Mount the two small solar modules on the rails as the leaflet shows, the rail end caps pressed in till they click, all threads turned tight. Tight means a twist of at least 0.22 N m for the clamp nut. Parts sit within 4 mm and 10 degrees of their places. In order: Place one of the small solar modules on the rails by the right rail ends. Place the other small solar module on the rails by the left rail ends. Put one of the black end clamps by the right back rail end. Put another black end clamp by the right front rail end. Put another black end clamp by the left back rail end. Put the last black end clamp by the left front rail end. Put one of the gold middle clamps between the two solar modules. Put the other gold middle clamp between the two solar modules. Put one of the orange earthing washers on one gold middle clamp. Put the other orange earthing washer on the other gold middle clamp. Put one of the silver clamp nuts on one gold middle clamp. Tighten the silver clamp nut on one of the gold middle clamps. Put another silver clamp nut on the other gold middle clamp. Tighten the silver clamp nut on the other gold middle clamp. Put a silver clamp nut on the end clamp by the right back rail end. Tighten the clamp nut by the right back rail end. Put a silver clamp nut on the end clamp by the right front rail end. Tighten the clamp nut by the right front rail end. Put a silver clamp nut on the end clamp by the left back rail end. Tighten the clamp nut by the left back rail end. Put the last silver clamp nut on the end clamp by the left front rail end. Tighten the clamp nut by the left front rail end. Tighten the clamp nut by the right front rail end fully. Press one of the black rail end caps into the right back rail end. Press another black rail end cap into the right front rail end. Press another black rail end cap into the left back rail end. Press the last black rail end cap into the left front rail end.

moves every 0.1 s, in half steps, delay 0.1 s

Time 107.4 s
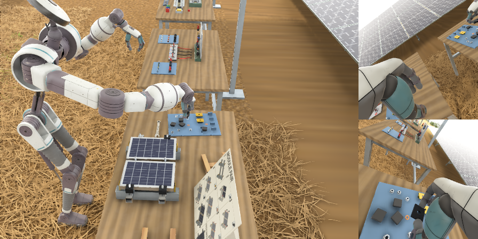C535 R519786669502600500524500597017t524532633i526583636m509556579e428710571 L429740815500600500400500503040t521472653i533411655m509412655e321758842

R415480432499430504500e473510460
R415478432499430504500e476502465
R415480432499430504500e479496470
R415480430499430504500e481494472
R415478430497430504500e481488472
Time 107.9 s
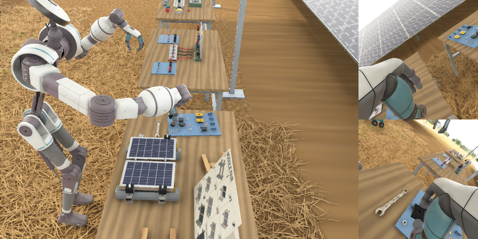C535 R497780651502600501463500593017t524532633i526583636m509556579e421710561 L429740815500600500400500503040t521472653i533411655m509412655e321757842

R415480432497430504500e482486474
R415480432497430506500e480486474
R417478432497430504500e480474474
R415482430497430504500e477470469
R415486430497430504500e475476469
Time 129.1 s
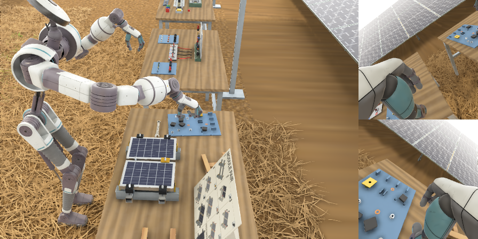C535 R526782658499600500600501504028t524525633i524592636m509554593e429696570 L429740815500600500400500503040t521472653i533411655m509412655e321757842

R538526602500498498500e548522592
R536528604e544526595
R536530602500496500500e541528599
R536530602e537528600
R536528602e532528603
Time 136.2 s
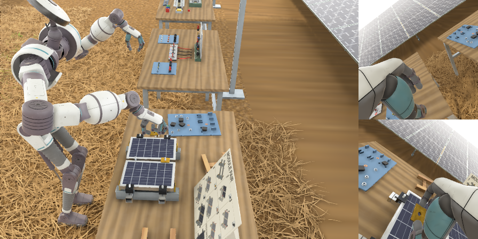C535 R476772598501600500600499499021t524529633i526587635m509555578e366693520 L429740815500600500400500503040t521472653i533411655m509412655e321758842

R438502403500502502500e385520473
R440502404500504500500
R445514411t501511497i501489497
R454524427
R468528452
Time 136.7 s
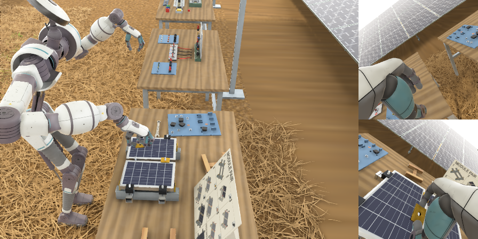C535 R458773572501600500600499496021t524529634i525586635m509555578e333698513 L429740815500600500400500503040t521472653i533411655m509412655e320757842

R485526473500502502500
R496518489
R498510498
hold
hold
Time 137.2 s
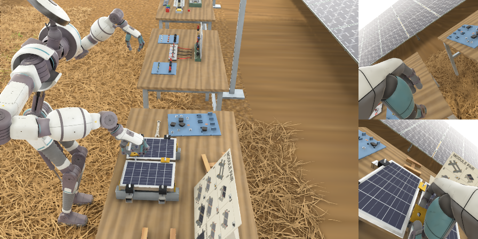C535 R455778566500600500600500496021t524529634i525586635m509555578e329699513 L430740815500600500400500503040t521472653i533411655m509412655e321757842

hold
R502500498510500500500
R503500496520500500500
R501500496531500497500
R499500496535500498500
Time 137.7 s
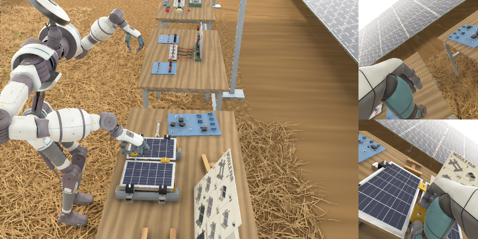C535 R455778567500600509600500496021t524529634i525586635m509555578e326699513 L430740815500600500400500503040t521472653i533411655m509412655e320757842

R499502494533500498500
R501502494527500499500
R502502498516500499500i501491497
Rt501512495
hold
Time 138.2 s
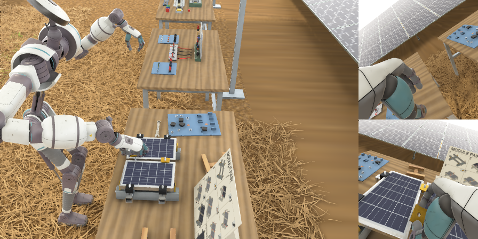C535 R456778567501595531600500495021t524529634i525586635m509555578e323700513 L429740815500600500400500503040t521472653i533411655m509412655e320757842

hold
hold
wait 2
R500502500500496500500
R500502502498494500500
R500506502498494500500
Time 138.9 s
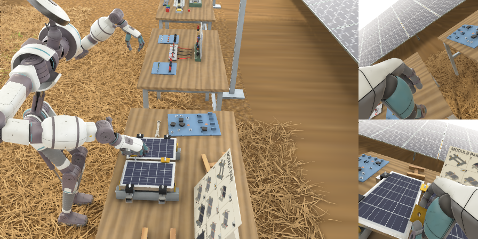C535 R455778567501595531600500497022t524529634i525586635m509555578e323700513 L429740815500600500400500503040t521472653i533411655m509412655e320757842

R500510502498496500500
R500516500
R500520500500498500500
R500522500
R500522500
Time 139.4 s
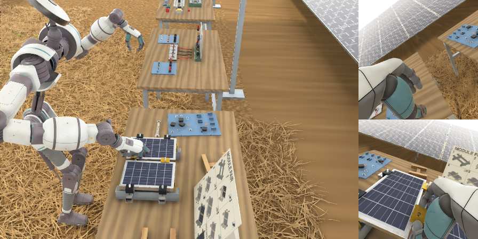C535 R455782567500595530600500500022t524529634i525586635m509555578e325700513 L429740815500600500400500503040t521472653i533411655m509412655e320757842

R500520500
R500516500
R500512500
hold
hold
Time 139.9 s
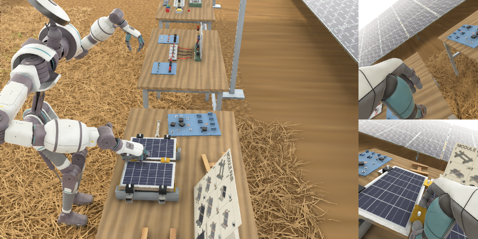C535 R455786567500595530600500500022t524529634i525586635m509555578e326700513 L429740815500600500400500503040t521472653i533411655m509412655e321757842

Rt502513495i501491498
hold
Rt502510496i501493498
Rt500503499i500497499
Rt500499500i500500499
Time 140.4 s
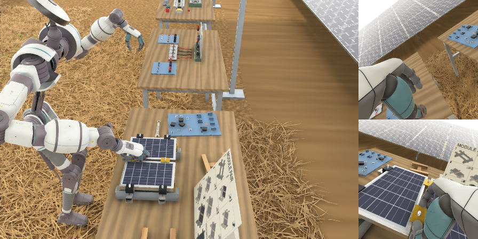C535 R455786567500595530600500500022t525529634i525587636m509555578e326700513 L429740815500600500400500503040t521472653i533411655m509412655e320757842

hold
Rt500499500i500501500
Rt500498500
Rt500496500i500503500
Rt499494500i499504500
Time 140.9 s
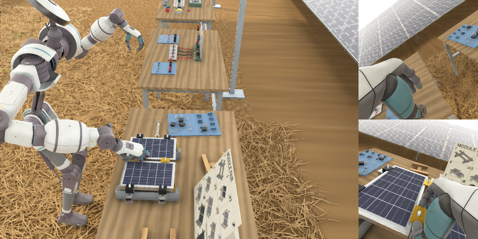C535 R455786567500595530600500500024t525527634i525588635m509555578e326700513 L429740815500600500400500503040t521472653i533411655m509412655e320757842

hold
Rt500497500
Rt500498500
hold
R500500500496500501500
R502496502488500500500t500501501
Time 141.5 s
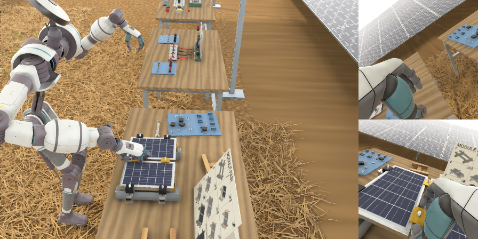C535 R455786567500595530600500500033t524521633i524592635m509555578e326700513 L429740815500600500400500503040t521472653i533411655m509412655e321757842

R501492504478500500500
R501486506469500501500t500502500m500499503
R501484506465500500500t500503499i500498500m500499515
R501488506470500499500t500506499i501495500
R501492504478500500500i501495500
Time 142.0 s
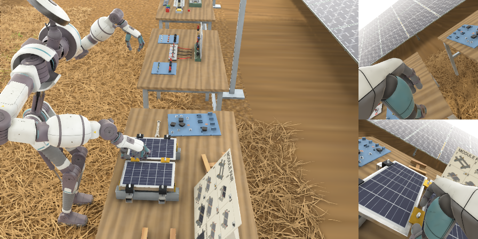C535 R455784567500600508600500500028t524524634i525591635m509554588e330699513 L429740815500600500400500503040t521472653i533411655m509412655e321757842

R502496502488500500500i501496500
Rt500504500i500498500
Rt500501499i500498499m500500499
R500502500t500499500i500499500m500500499
R500506500t500499500m499500500
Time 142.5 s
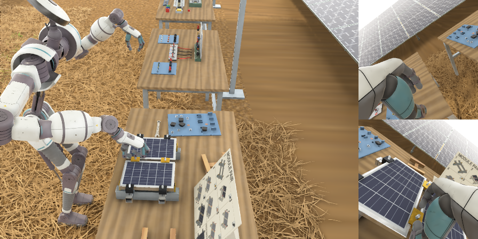C535 R456783567500600500600500500020t524529633i525585635m509554593e331699513 L429740815500600500400500503040t521472653i533411655m509412655e321757842

R500512500t500503499i500497499m500500499
R500514500t500501500i500501500m500500501
R500510500t500501500i500501500
R500504500m500500501
hold
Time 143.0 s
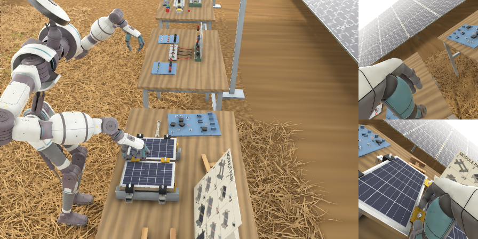C535 R456786567500600500600500500019t524530633i525585635m508554593e332699513 L429740815500600500400500503040t521472653i533411655m509412655e320757842

hold
R500502498t500500501
hold
R500504500
R500506500t500500501
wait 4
R502508498
hold
Rt501499502
R500508500
hold
hold
Rt501498503
hold
hold
Rt501497503
